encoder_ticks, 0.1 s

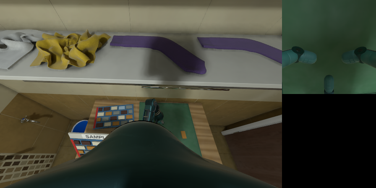R joints 12 3 96 -38 -113 -73, 358 -124 53, 5 -1 -100, 64 77 2, 47, tips 0 -32 136, 28 16 137, -27 16 136. Torso joints 779. Base. Head 0 57. Camera 100 0 861, 54 0 -84, 0 -100 0
2188,2087,3146,1615,763,1220,47,0,-32,136,28,16,137,-27,16,136,779,0,0,2048,2049,2700

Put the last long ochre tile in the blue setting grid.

2295,2090,3140,1612,763,1217,47,0,-32,137,28,16,137,-27,16,136,779,0,0,2048,2050,2700
